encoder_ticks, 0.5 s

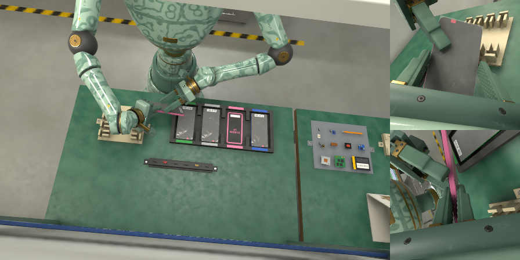R joints 67 9 -81 49 -101 110 -69, 428 -10 145, -60 45 -66, 67 -17 -73, 8. L joints 39 42 -87 111 -32 -25 -129, 396 15 129, 57 -75 -32, -74 -30 -61, 74. Torso joints 418. Base. Camera 862 115 1131, -35 3 -94, -12 99 8
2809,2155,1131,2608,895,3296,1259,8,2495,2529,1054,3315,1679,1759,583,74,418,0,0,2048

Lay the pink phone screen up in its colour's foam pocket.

2817,2151,1128,2597,897,3306,1250,32,2495,2530,1054,3315,1678,1759,584,64,418,0,0,2048
